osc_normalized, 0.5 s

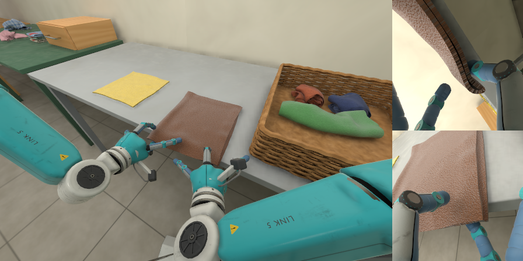R 371 29 15, 93 10 -34, -32 -22 -92, 28, tips 0 -21 123, 95 0 110, 0 20 122, -93 0 111. L 419 215 14, 93 -14 -33, -35 -11 -93, 29, tips 0 22 123, 96 0 109, 0 -21 123, -96 0 108. Base. Head 13 46. Camera 155 18 341, 68 15 -72, 22 -98 0

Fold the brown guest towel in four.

[-0.006, -0.001, 0.029, 0.000, 0.000, 0.000, 0.65, 0.000, 0.026, -0.005, -0.006, 0.000, -0.002, 0.000, -0.025, -0.009, 0.000, 0.000, 0.000, 0.002, -0.004, 0.028, 0.000, 0.000, 0.000, 0.68, 0.000, -0.034, -0.008, -0.008, 0.000, 0.008, 0.000, 0.040, -0.017, 0.007, 0.000, 0.007, 0.000, 0.000, 0.000, 0.000, 0.000]
